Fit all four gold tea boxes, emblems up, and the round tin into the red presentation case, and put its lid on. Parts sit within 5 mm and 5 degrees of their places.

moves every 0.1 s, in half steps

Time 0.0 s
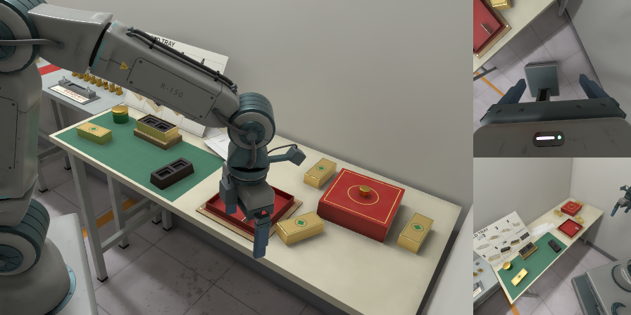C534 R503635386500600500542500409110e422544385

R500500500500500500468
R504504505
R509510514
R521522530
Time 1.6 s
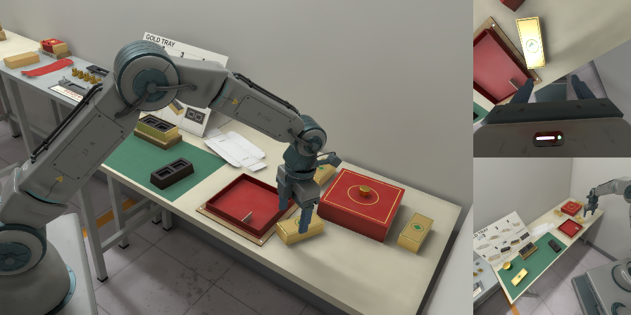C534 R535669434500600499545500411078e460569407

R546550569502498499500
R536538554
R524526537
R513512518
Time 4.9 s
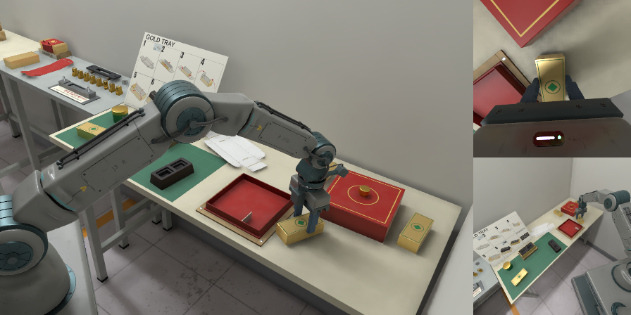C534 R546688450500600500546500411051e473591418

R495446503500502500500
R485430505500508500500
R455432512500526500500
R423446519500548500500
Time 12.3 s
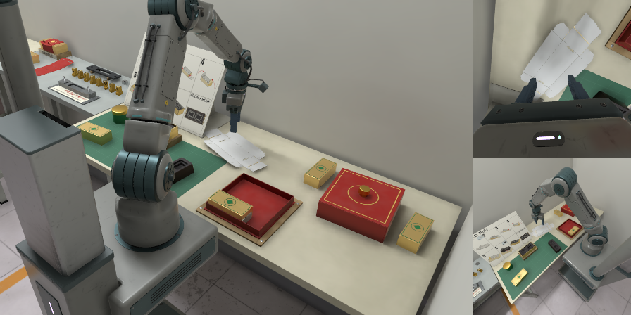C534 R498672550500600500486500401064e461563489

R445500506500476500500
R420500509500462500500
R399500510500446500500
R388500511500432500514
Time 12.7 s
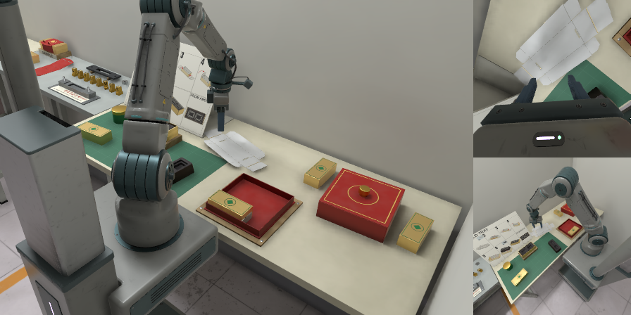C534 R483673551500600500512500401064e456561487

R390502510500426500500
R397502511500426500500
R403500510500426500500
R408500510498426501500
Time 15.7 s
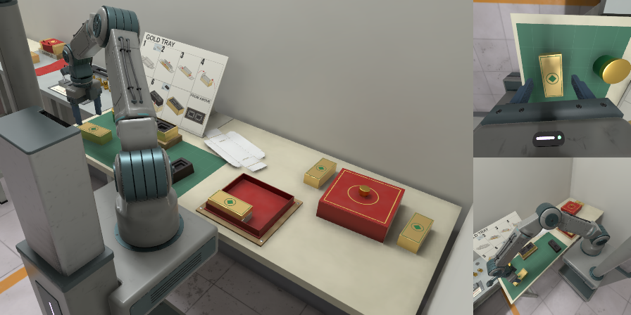C534 R372677562500600500549500587078e423580503

R505538497
R505548497
R503544496
R501532497
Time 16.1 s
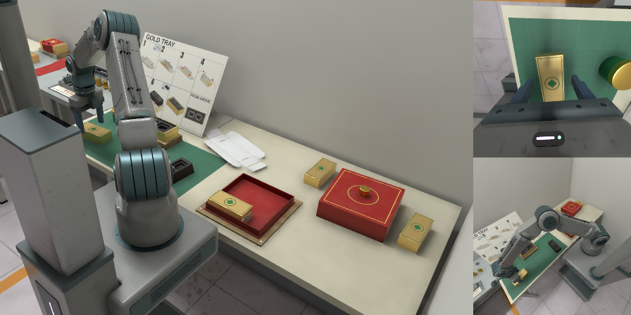C534 R373686562500600500549500587078e423583505

R500514500
hold
hold
R500500500500500500469
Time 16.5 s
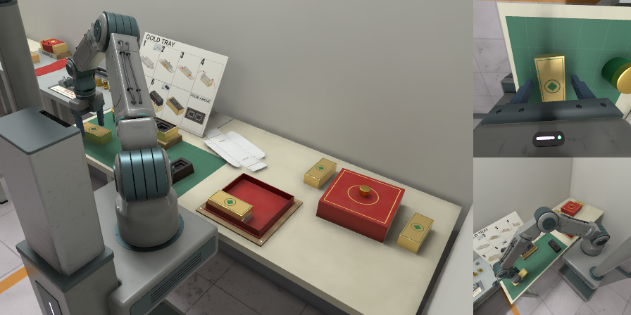C534 R372688562500600500549500587078e422584505

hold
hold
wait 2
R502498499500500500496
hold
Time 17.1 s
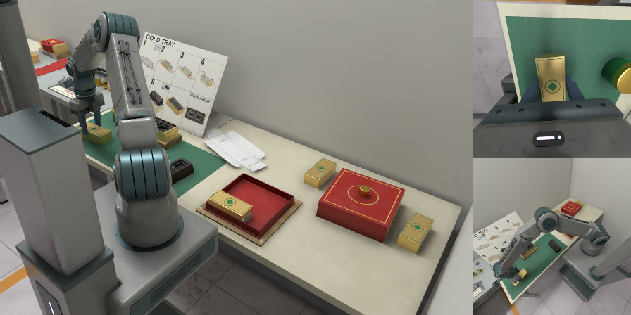C534 R373688562500600500549500587051e422584506

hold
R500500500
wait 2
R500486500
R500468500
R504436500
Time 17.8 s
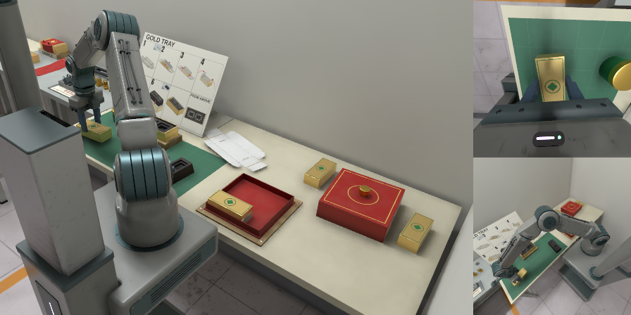C534 R373685562500600500549500587051e423583505

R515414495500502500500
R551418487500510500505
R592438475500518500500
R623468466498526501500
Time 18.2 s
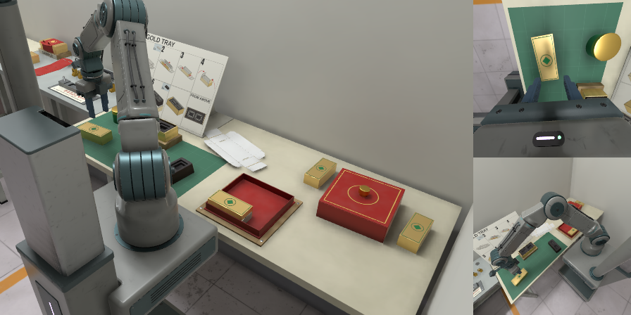C534 R385669559500600500556500583047e430571498

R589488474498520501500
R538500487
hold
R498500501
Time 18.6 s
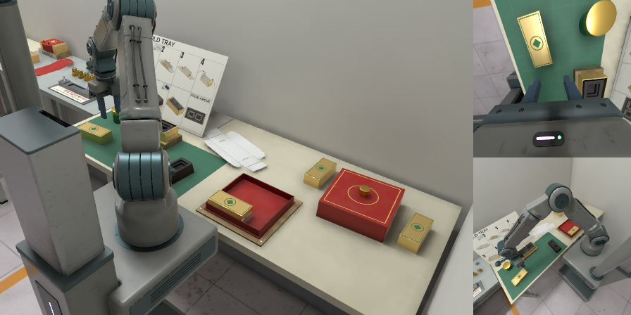C534 R393669556500600500562500579047e436566493

hold
R497502499500500500531
R487506501500498500500
R476510505500494500500
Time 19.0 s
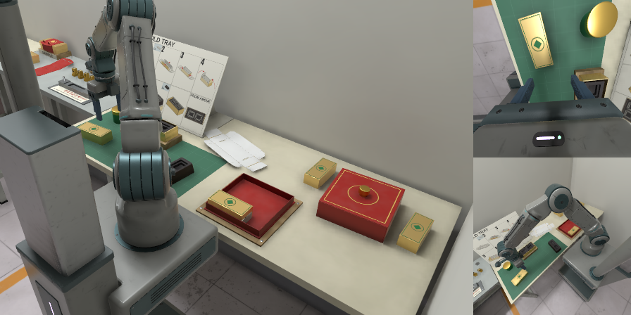C534 R392669556500600500561500579078e436566494

R453520513500488500500
R433530518500484500500
R421534520500482500500
R425532520502482499500
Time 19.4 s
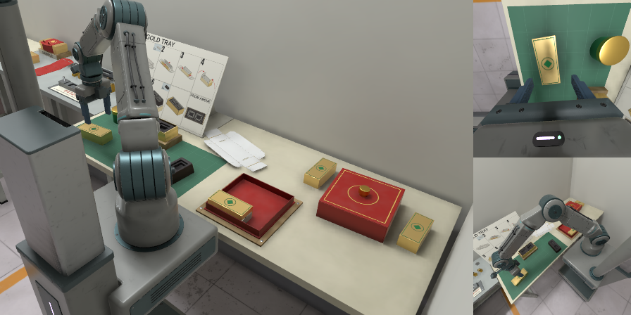C534 R379675560500600499552501585078e429574499

R444524513
R467514509501496502500
R486506504
hold
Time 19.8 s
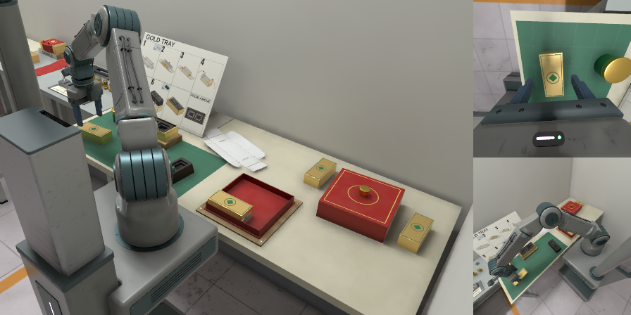C534 R373678562500600500549500587078e424579503

hold
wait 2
R500508500
R500518500
R502536499
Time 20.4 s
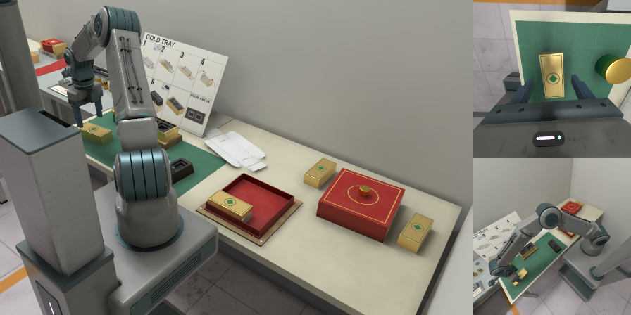C534 R372680562499600500549500587078e424580503

R503544501
R500540500
R500528500
R500514500
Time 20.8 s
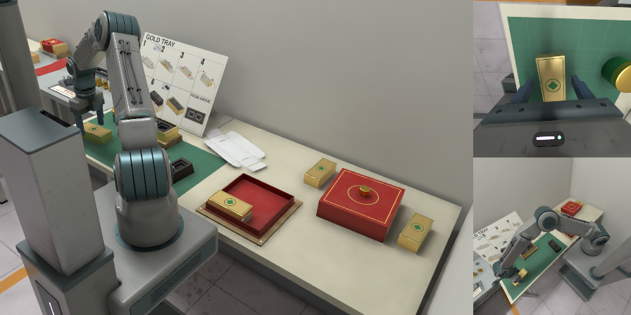C534 R372687562500600500549501587078e423584505

hold
hold
R500500500500498500469
hold
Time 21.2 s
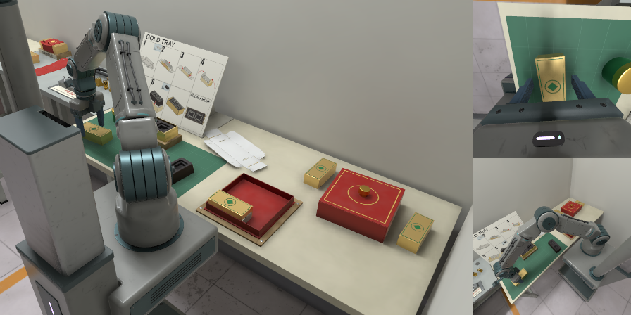C534 R373688562499600500549500587067e423584506

hold
hold
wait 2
R502486499
R502468499
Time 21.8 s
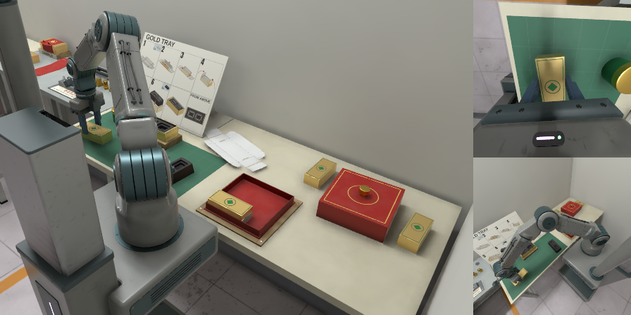C534 R373687562500600500548500588051e423584505

R504438498
R511416495500504500500
R543416480500510500500
R583434461499518498500
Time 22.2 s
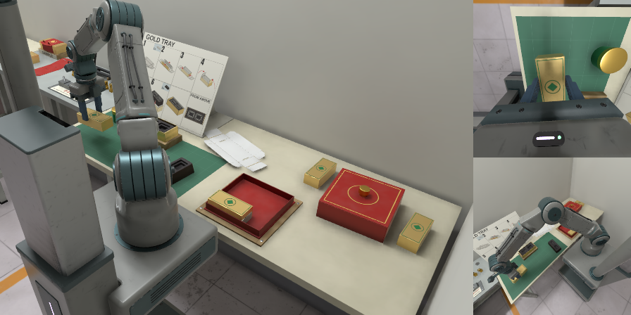C534 R378672559500600500552500585051e427575500

R612462447499526498500
R622486440500532500500
R625498437500536500500
R626498434499540498500
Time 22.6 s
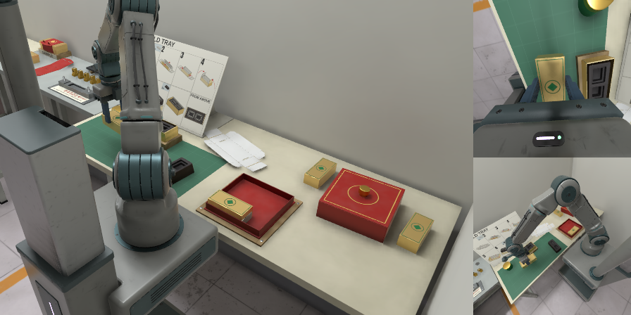C534 R403669547499600501570500571051e439561487

R625498432497544499500
R622500431497546499500
R622498430500548500500
R621498428500550500500
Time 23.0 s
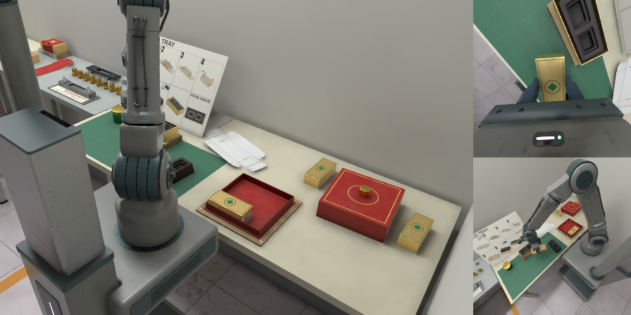C534 R428669533499600501590500544051e448552473

R620498426499552498500
R618498427499552498500
R616498423499552498500
R616498421500550500500
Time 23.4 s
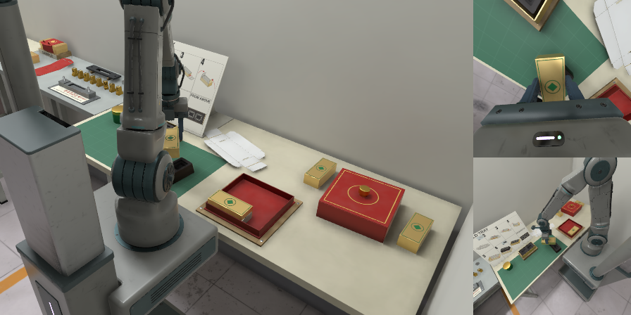C534 R452669518500600500600500509051e452546459

R615500420498550501500
R614500418497550499500
R613498416499548498500
R612498414499546498500
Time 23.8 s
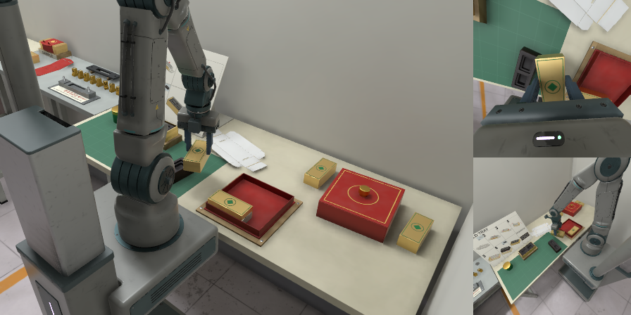C534 R475668501500600501597501475051e455543448

R609498413499542498500
R609500411499540498500
R608500410499536498500
R607500408498530501500
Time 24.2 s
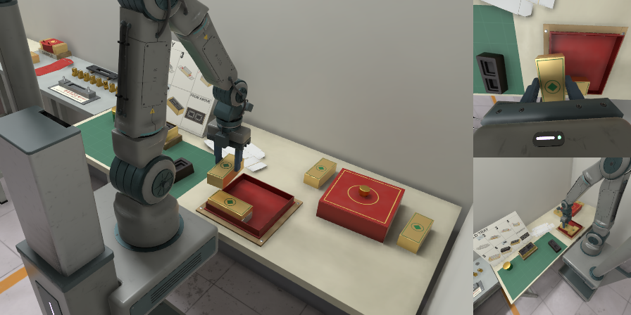C534 R497669483500600501586501449051e458543442

R607498408497522499500
R603500409499516498500
R591506417
R578516430
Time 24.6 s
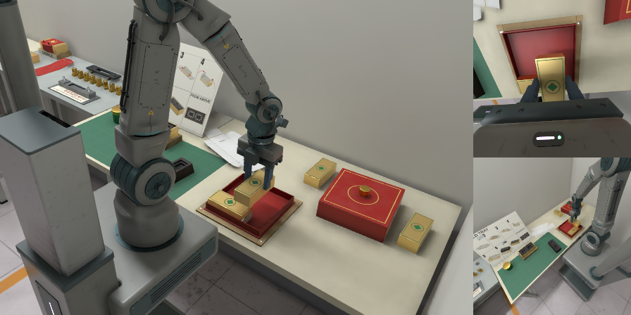C534 R516669465500600501581501441051e464543441

R550522456
R526524479
R506516495
R502508499
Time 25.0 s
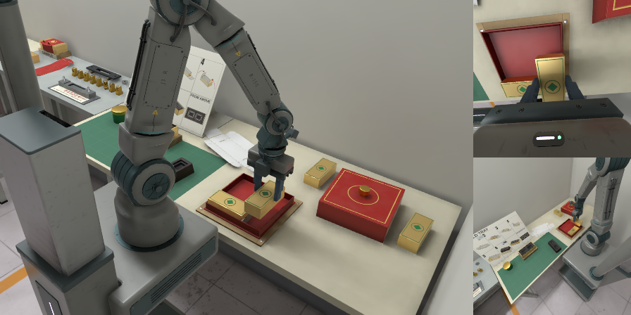C534 R521673461500600500581500441051e470545444

hold
hold
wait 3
R499508498
R498518496
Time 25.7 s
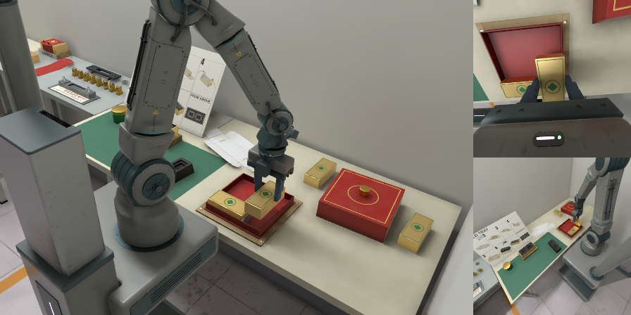C534 R521674461500600500581500441051e471545445

R498528496
R499534498
R500532500
R500528500
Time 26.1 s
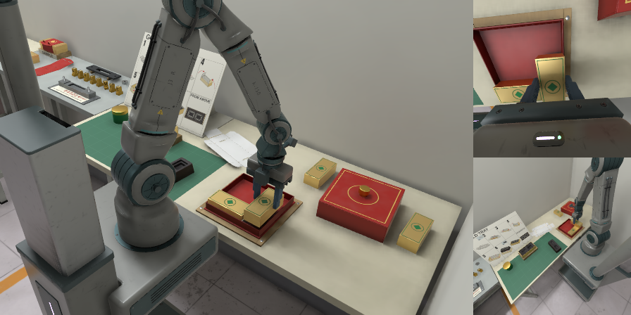C534 R521680460500600500581500441051e476547448

R500522500
R499522498
R500520500
R499518498
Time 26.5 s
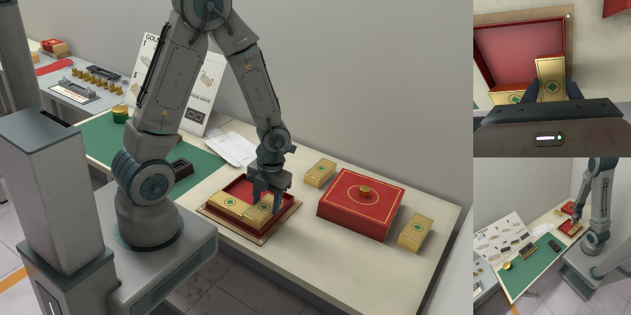C534 R521685460500600500581500441051e481549450

R500510500
hold
hold
R500500500500500500513
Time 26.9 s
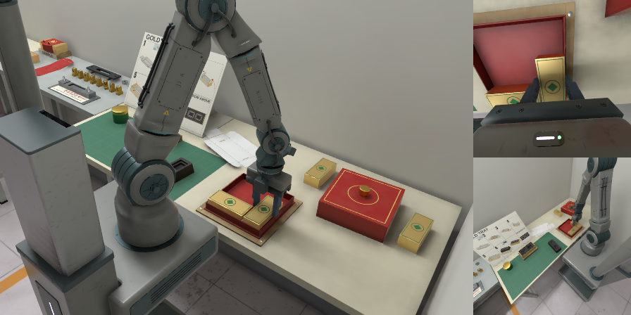C534 R521686460500600500581500441051e482550451

hold
hold
hold
R500498500
R500488500
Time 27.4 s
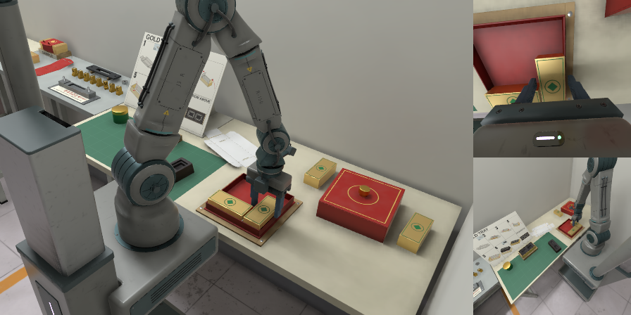C534 R521686460500600500581500441064e482550451

R503474501
R519454498
R543444493
R582454486500502500500
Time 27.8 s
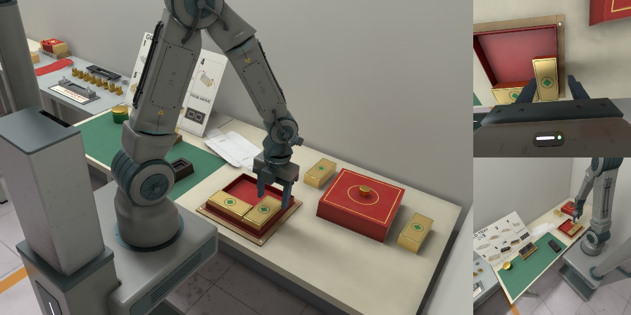C534 R527677460500600500581500441064e477547447

R613474482498502501503
R634490479498502501500
R636498478500502500500e581540522
R633500477
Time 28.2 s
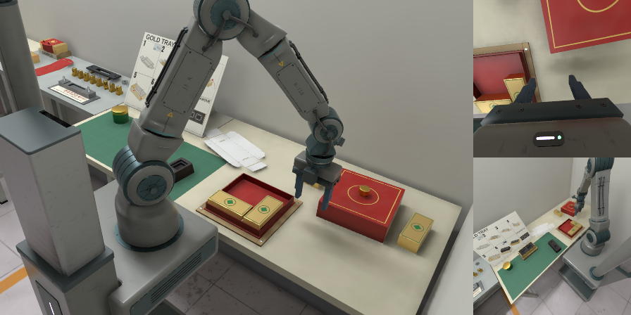C534 R553675455499600500580500440067e489553450

R634502479500502500500
R634502479
R634502479499504498500
R634500479
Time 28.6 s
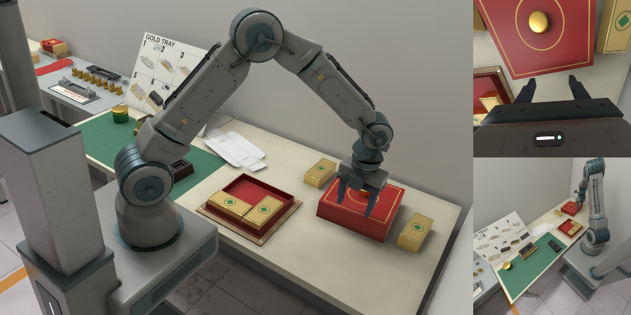C534 R580675451499600499579500438067e507564451

R634500479501502497500
R634502479
R630502481
R618506482
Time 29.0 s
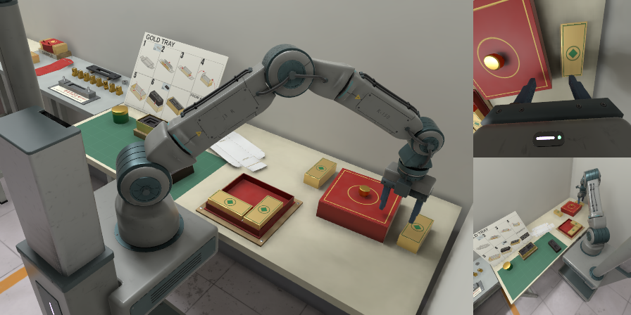C534 R607675447499600500579500438067e524581448

R597510485
R566514491
R540514497
R517508499
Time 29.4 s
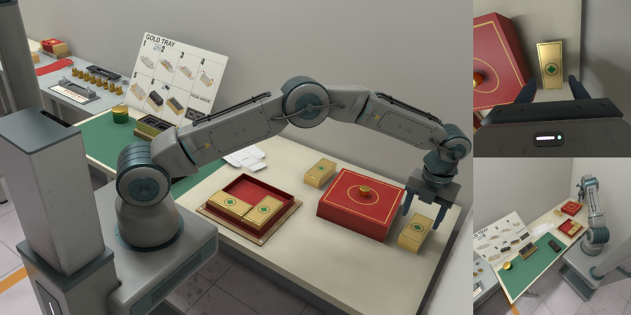C534 R619678445500600500578500438067e534597445

R506502499500502500500
hold
hold
hold
hold
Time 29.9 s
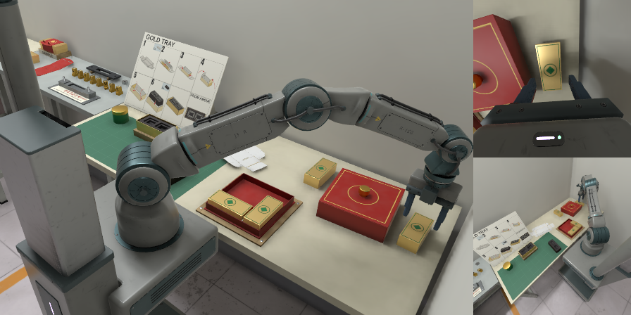C534 R620678445500600500578500437067e535598445

R498508501
R497518504
R495536504
R497544504
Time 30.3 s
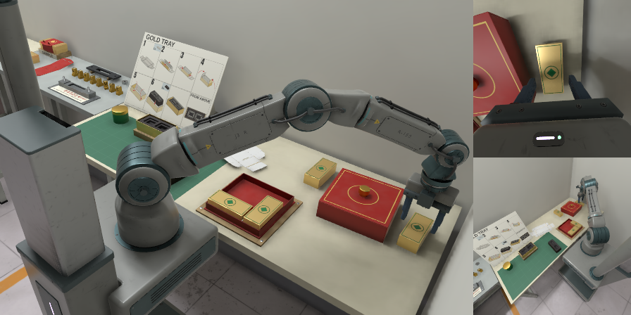C534 R619683446500600500578500437067e535599445

R498542501
R500528500
R500514500
hold
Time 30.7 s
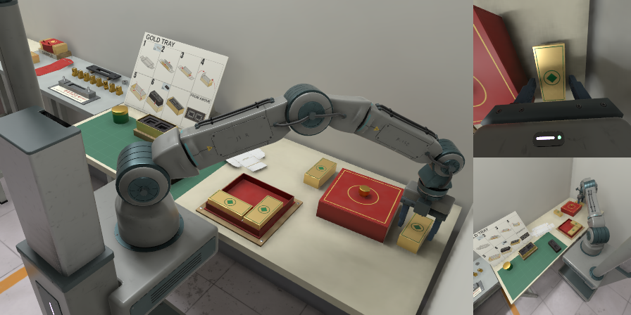C534 R619688446499600500578500437067e536602445

hold
R500498500500500500480
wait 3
R500500500500500500495
hold
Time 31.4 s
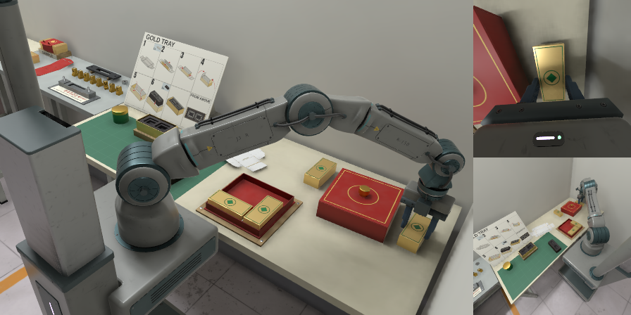C534 R619688446499600500578500437051e536602445

hold
R500486500
R500470500
R497442499
R487422501500504500500
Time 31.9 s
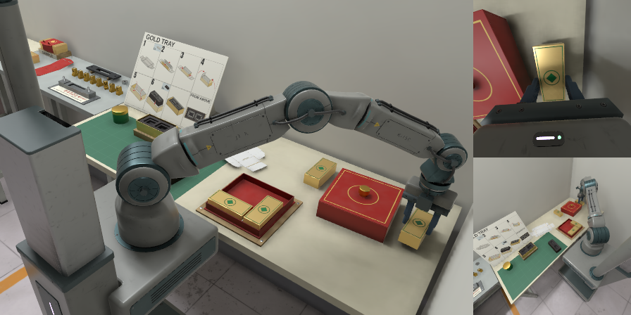C534 R619682446499600500578500437051e535599445

R453418504500514500500
R416432509500528500500e430390529
R385460514500544500500
R372484518500556500500
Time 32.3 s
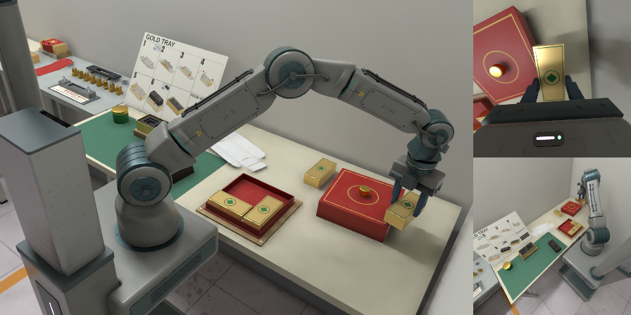C534 R604669447500600500565500424051e522580450

R365498524498566501500
R366498530498570501500
R369498537500574500500
R374500542501576502500
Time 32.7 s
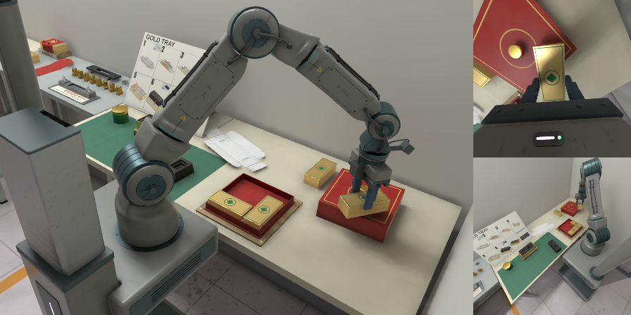C534 R577669453501600500523500403051e503563457

R375498545501576502500
R377498553499574503500
R378498560498570501500
R380500565500566500500
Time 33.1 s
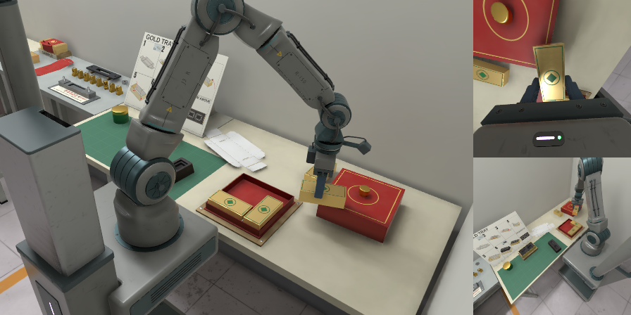C534 R552669463500600500471500404051e485554461

R386500571500558500500
R391500573501546502500
R404506569501528502500
R423514556
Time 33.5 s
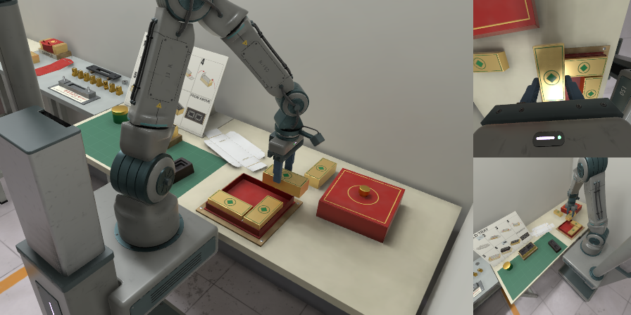C534 R532669476500600500443500418051e469549462

R453522536500502500500
R480526518
R494518505
hold
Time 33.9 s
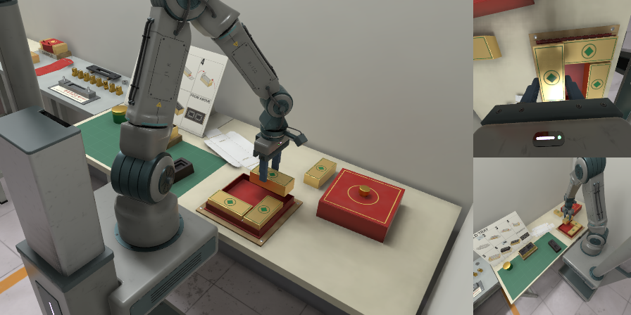C534 R524673483500600500441500419051e468550464

hold
hold
hold
R500508500
